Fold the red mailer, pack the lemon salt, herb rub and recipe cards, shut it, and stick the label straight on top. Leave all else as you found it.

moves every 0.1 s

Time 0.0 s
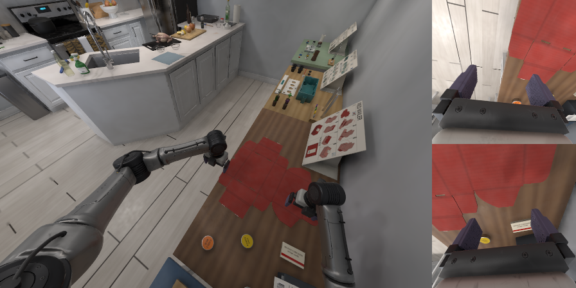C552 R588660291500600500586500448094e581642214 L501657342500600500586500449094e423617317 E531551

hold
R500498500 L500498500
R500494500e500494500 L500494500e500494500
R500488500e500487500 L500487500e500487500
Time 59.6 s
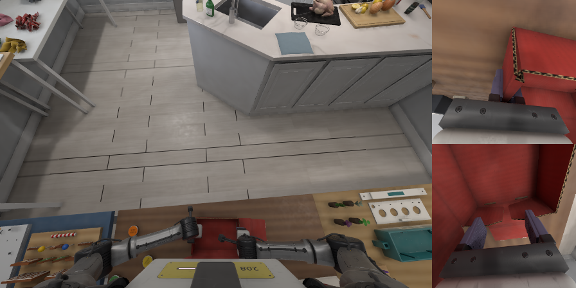C569 R530712206500600500503500600074e609644208 L471722210499596473600501498009e397649203 E500569

hold
L501506499500500500508
L501511499
L501516499
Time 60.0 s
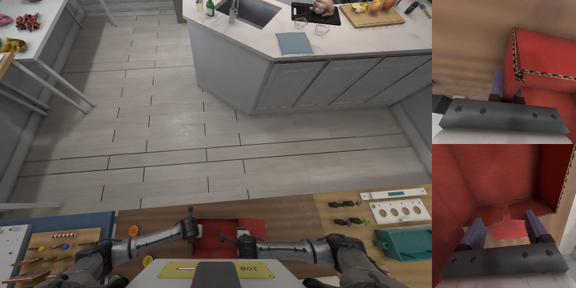C569 R530712206500600500503500600074e609644208 L471722210499596473600500498010e398649203 E500569

L501518499
L501513499500500499508
L500511499
L501507498
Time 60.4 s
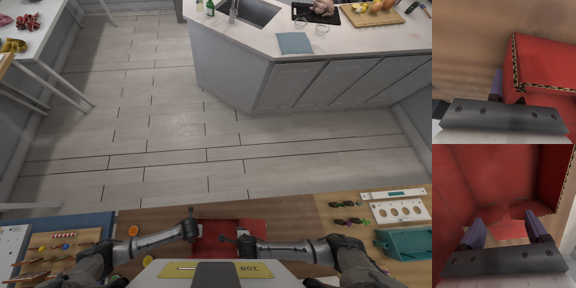C569 R530712206500600500503500600073e609644208 L471725210500597475600500498010e398649202 E500569

L501505498
L501504498
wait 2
R505495504500502499500
R511486507500507499500
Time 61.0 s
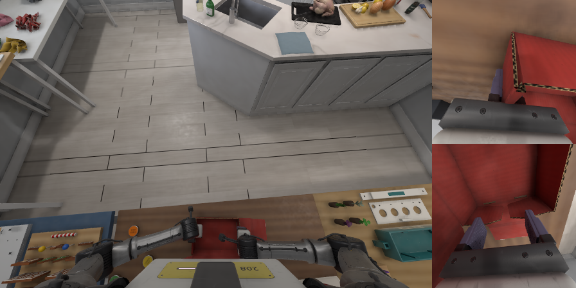C569 R531710207500600500505500600074e610644208 L471724210500597475600500498010e398649202 E500569

R526484506500522501500
R541489502499537501460
R550494499499545501460
R549497500499546501460
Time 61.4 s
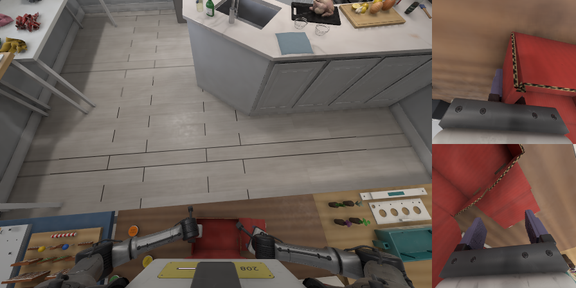C569 R547706208498600499554502584074e623634201 L471725210500597475600500499010e398649202 E500569

R547503499499546501500e531465483
R543510498499546501500e523471486
R540516498500546501500e517476485
R538519498499546501500e512480485
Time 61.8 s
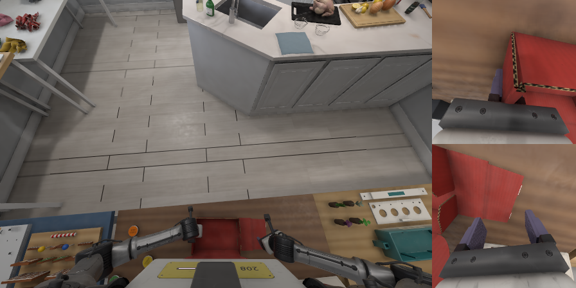C569 R565710207496600500595504532072e633621194 L471724210500597475600500499010e398649202 E500569

R534523498499542501500e506487486
R529526498499535500460e501495488
R517525498500521500460e496504492
R506521500500508500460
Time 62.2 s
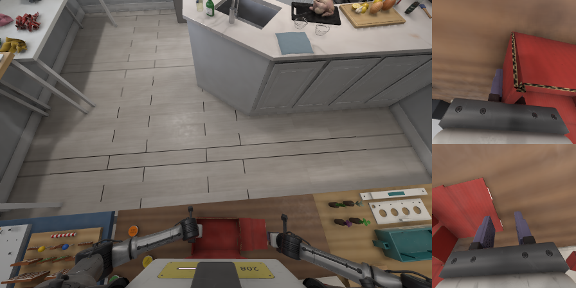C569 R575720207495600500599505491036e634618189 L471724210500597475600500499010e398649202 E500569

R501513500500501500460
hold
hold
hold
